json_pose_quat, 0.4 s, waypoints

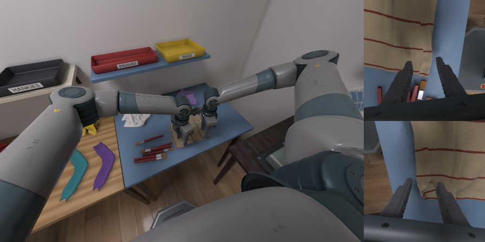R 468 -321 51, -2 0 -100, 97 -22 -2, 50. L 467 -176 53, -2 0 -100, -97 -23 2, 47. Base. Head -23 49. Camera 127 -33 652, 60 -25 -76, -38 -92 0
{"right": {"position": [0.468, -0.321, 0.051], "rotation": [0.005, -0.782, -0.623, 0.006], "gripper": 0.050}, "left": {"position": [0.467, -0.176, 0.053], "rotation": [0.008, 0.784, -0.620, -0.006], "gripper": 0.047}, "base": [0.000, 0.000, 0.000], "head": [-0.395, 0.858]}

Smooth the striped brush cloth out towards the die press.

{"right": {"position": [0.464, -0.331, 0.054], "rotation": [0.008, -0.915, -0.404, 0.004], "gripper": 0.047}, "left": {"position": [0.463, -0.172, 0.056], "rotation": [0.011, 0.916, -0.402, -0.005]}}
